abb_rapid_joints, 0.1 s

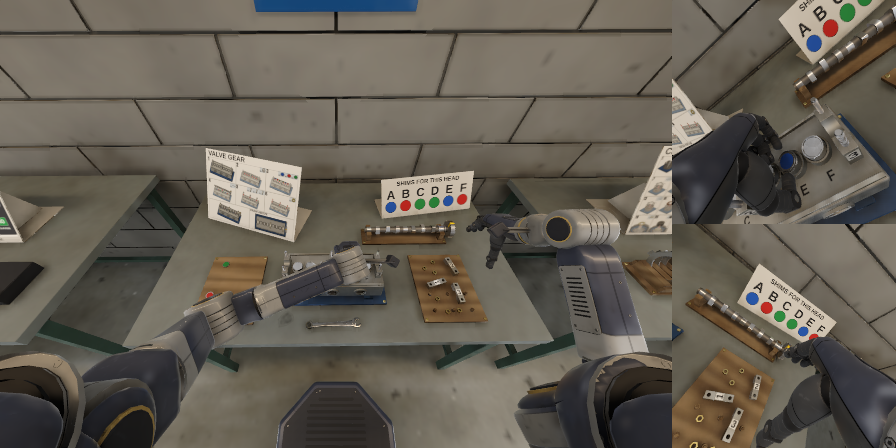R joints 82 49 -64 104 49 -82 2, 467 -391 247, 0 0 -100, 100 0 0, 96, tips 15 -12 123, 21 106 124, 4 106 125, -13 107 122, -28 104 102. L joints 6 39 -73 85 3 -80 71, 484 -55 111, 2 -4 -100, -100 -1 -2, 21, tips 17 -22 107, 17 -71 107, 6 -44 74, -10 -41 63, -21 -39 57. Torso joints 683. Base. Head 0 49. Camera 112 -2 741, 66 0 -75, 0 -100 0
T_ROB_R: MoveAbsJ [81.6,48.7,-64.0,104.4,49.1,-81.6,1.9], vmax, fine, tool0;
T_ROB_R: g_MoveTo 96.0;
T_ROB_R: Set_thumb [15.0,-12.0,123.1];
T_ROB_R: Set_index [21.1,105.7,124.2];
T_ROB_R: Set_middle [3.9,106.3,125.3];
T_ROB_R: Set_ring [-12.5,106.7,121.6];
T_ROB_R: Set_little [-28.1,104.4,102.2];
T_ROB_L: MoveAbsJ [5.5,39.5,-73.3,84.5,2.7,-80.5,70.5], vmax, fine, tool0;
T_ROB_L: g_MoveTo 20.6;
T_ROB_L: Set_thumb [16.8,-21.9,106.8];
T_ROB_L: Set_index [16.9,-71.4,107.5];
T_ROB_L: Set_middle [6.4,-43.6,73.7];
T_ROB_L: Set_ring [-10.1,-41.3,62.7];
T_ROB_L: Set_little [-21.5,-38.7,57.0];
Set_torso [683.0];
Set_base [0.0,0.0,0.0];
Set_head [0.1,48.8];

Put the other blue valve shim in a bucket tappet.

T_ROB_L: MoveAbsJ [6.1,40.4,-72.4,87.2,3.7,-83.2,68.9], vmax, fine, tool0;
T_ROB_L: g_MoveTo 20.8;
T_ROB_L: Set_thumb [16.8,-22.5,106.8];
T_ROB_L: Set_index [16.9,-71.5,107.4];
T_ROB_L: Set_middle [6.4,-43.7,73.8];
T_ROB_L: Set_ring [-10.2,-41.3,63.7];
T_ROB_L: Set_little [-21.3,-38.8,58.1];
Set_base [0.1,0.0,0.0];
